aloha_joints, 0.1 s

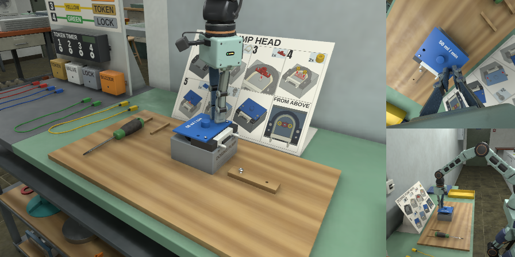R joints 10 45 5 83 -5 52 30, 606 -68 918, 1 -1 -100, 54 84 0, 12. Torso joints 377. Base. Camera 65 -375 1191, 73 51 -45, 57 -82 0
[0.174, 0.785, 0.090, 1.441, -0.088, 0.908, 0.518, 0.09, 0.377, 0.000, 0.000, 0.000]

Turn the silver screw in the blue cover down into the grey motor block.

[0.124, 0.791, 0.014, 1.426, -0.011, 0.922, 0.780, 0.00, 0.377, 0.000, 0.000, 0.000]
